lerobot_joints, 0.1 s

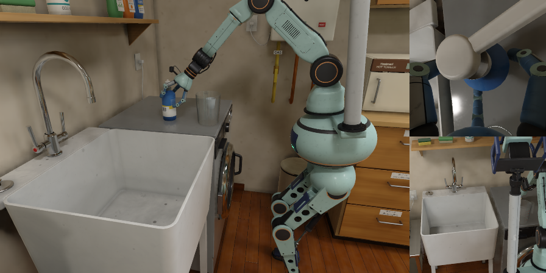R joints 8 33 98 79 17 53, 657 -29 957, 63 18 -76, -50 -66 -57, 81, tips 0 -45 147, 52 30 147, -35 20 147. Torso joints 277. Camera 217 1165 1290, 20 -90 -39, -98 -21 0
{"j1.pos": 8.1, "j2.pos": 33.0, "j3.pos": 97.8, "j4.pos": 79.3, "j5.pos": 16.6, "j6.pos": 53.4, "grip.pos": 57, "thumb_x.pos": 0.0, "thumb_y.pos": -45.0, "thumb_z.pos": 146.6, "index_x.pos": 51.8, "index_y.pos": 29.9, "index_z.pos": 146.6, "middle_x.pos": -34.8, "middle_y.pos": 20.3, "middle_z.pos": 146.7, "t1.pos": 277.0}

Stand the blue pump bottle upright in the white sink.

{"j1.pos": 8.1, "j2.pos": 33.0, "j3.pos": 97.8, "j4.pos": 79.3, "j5.pos": 16.6, "j6.pos": 53.4, "grip.pos": 53, "thumb_x.pos": 0.0, "thumb_y.pos": -40.0, "thumb_z.pos": 146.6, "index_x.pos": 51.6, "index_y.pos": 30.4, "index_z.pos": 146.5, "middle_x.pos": -30.8, "middle_y.pos": 17.3, "middle_z.pos": 146.7, "t1.pos": 277.0}
